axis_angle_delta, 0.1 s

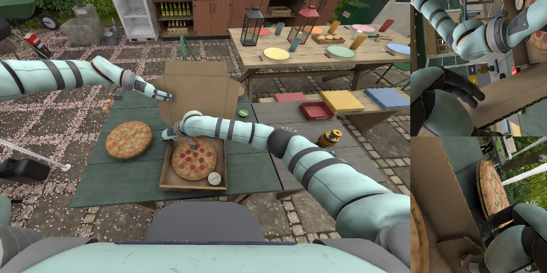R 447 164 38, 33 16 -93, -12 98 13, 10, tips 13 27 104, 17 58 104, 3 40 106. L 544 161 208, 49 -57 -66, 64 75 -17, 44, tips 12 -11 104, 18 -68 105, 3 -68 105. Base. Camera 108 2 569, 56 0 -83, 0 -100 0

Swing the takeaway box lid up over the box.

right position: 0.0 0.0 -0.4; rotation: 0.27 0.17 -0.95 0.2; gripper: 0.9; thumb: 0.0 -0.1 0.0; index: 0.0 0.1 0.0; middle: 0.0 0.1 0.0
left position: 0.0 0.0 0.0; gripper: 4.3; thumb: 0.0 -0.1 0.0; index: 0.0 -0.1 0.0; middle: 0.0 0.0 0.0
base: 0.0 0.0 0.0
